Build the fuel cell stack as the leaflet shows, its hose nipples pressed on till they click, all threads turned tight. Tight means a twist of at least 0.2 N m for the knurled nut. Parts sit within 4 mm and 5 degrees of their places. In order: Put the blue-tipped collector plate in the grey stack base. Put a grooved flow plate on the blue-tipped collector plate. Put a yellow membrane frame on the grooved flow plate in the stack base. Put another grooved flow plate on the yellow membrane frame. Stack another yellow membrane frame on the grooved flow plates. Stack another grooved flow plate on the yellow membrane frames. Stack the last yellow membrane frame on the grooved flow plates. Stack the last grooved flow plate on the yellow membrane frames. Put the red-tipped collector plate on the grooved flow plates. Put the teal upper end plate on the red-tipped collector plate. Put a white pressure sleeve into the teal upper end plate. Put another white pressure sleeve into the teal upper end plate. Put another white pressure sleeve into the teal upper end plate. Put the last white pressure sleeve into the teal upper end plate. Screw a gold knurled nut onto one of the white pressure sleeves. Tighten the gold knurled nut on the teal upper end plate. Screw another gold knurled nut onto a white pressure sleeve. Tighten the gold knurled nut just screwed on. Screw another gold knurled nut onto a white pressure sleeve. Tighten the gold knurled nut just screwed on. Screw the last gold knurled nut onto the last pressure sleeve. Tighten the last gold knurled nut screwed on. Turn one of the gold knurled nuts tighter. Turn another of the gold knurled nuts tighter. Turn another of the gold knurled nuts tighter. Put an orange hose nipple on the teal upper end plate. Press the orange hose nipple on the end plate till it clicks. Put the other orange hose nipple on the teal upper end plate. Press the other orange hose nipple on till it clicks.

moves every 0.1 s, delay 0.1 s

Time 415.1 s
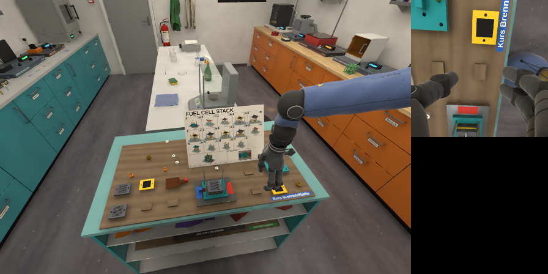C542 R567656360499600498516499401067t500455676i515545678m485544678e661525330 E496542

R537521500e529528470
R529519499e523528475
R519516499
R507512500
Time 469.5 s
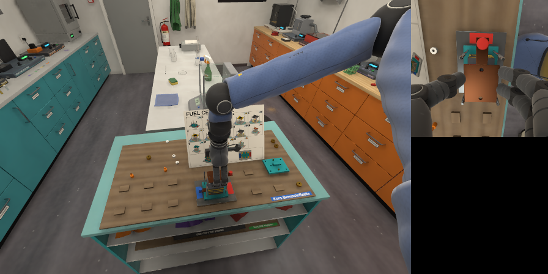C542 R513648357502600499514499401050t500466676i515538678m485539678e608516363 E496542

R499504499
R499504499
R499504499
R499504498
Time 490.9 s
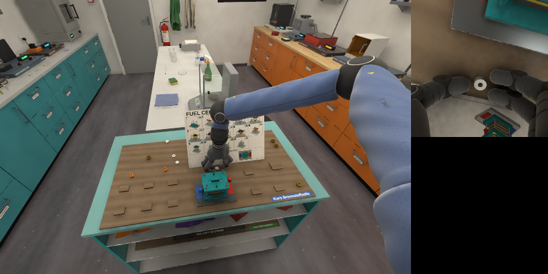C542 R515682390500600500406500465026t500475659i515524660m485523660e609547367 E496542

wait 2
R500499500t500505500i500495501m500496501
R500498500e499498502
R500498500t500505500i500495500m500495500
Rt500503500i500495500m500494500
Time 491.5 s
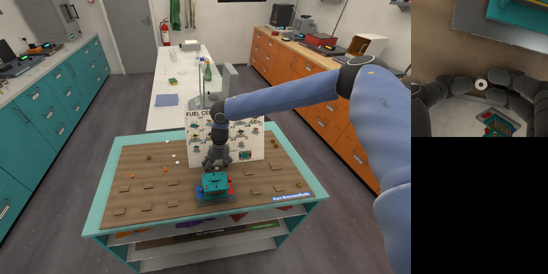C542 R515683390500600500406500465019t500479659i515520661m485520661e609548367 E496542

Rt500503500i500494500m500495500
Rt500503500m500495500
Rt500503500i500495500m500495500
Rt500504500i500494500m500495500
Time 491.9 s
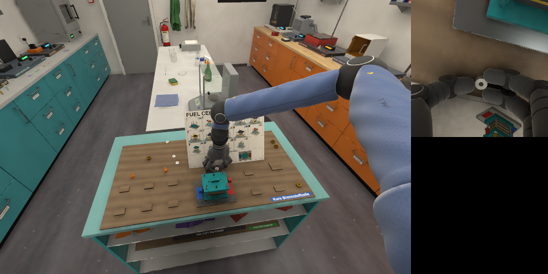C542 R515683390500600500406500465010t500482659i515514660m485515660e609547367 E496542

Rt500504500m500495500
Rt500499499i500500499m500494499
R499499499500500499500t500501498i500498498m500499499
Rt500502498i500497498
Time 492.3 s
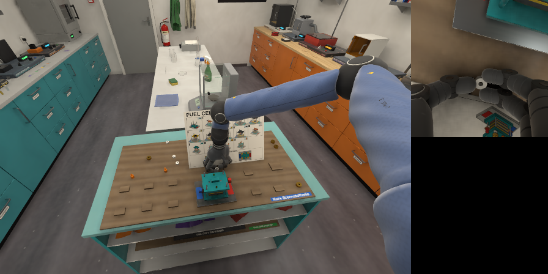C542 R515683390500600500406500465006t500483659i515513661m485510661e609547367 E496542

hold
Ri500498499
hold
hold
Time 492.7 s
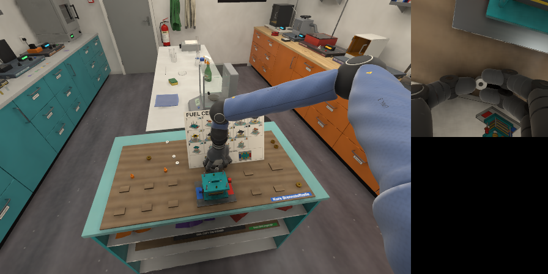C542 R515683390500600500406500465006t500484659i515512660m485511660e608547368 E496542

R499495499
R499490499
R499482499
R499475499
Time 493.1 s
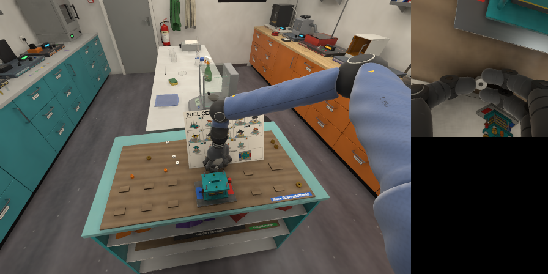C542 R515680390500600500406500465006t500484659i515512660m485511660e608546367 E496542

R499474499
R499477499500499500500
R499480498500495500500e502487498
R499480498499491500500e502485498
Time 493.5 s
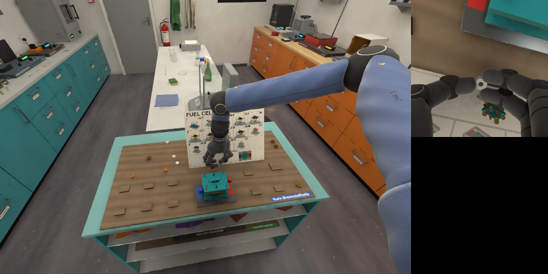C542 R515671390500600500407500463006t500484659i515512660m485511660e610541367 E496542

R499479497499485500500e501486498
R500480496499479500500e504486497
R500481493499473500500e502484497
R500481492499469500500e504482496
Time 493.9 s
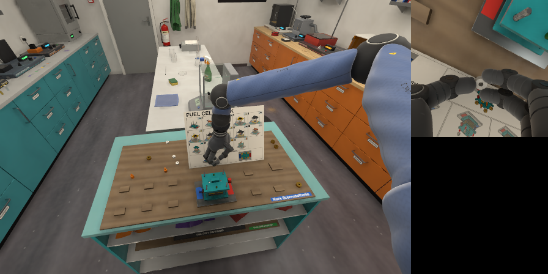C542 R515663389500600499419499441006t500484659i515512660m485511660e611534365 E496542

R500481490499467500500e504483496
R500483488499467500500e504484496
R500485487499467500500e501486497
R501487484499467500500e500488497
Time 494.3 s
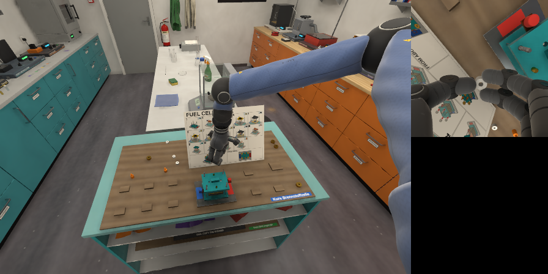C542 R516656385499600498456498410006t500484659i515512660m485511660e612526364 E496542

R501488483499468499500e501487497
R501489482499468499500e500488497
R500491482499467499500e499489498
R500491482498467499500e499488498
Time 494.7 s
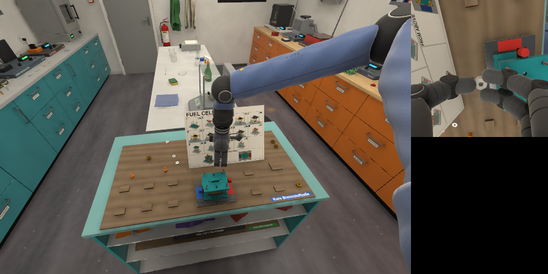C542 R517651378501600497502497400006t500484659i515512660m485511660e612520363 E496542

R500493481498467499500e499488498
R501493480499468499500
R501493476499471499500
R502495473499476499500
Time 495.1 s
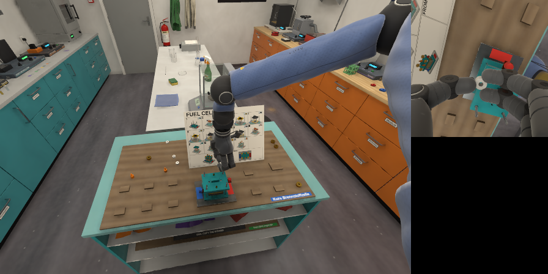C542 R518648370503600497548496412006t500484659i515512660m485511660e611514362 E496542

R501500480499482499500
R500504489499487500500
R499504496499493500500
hold
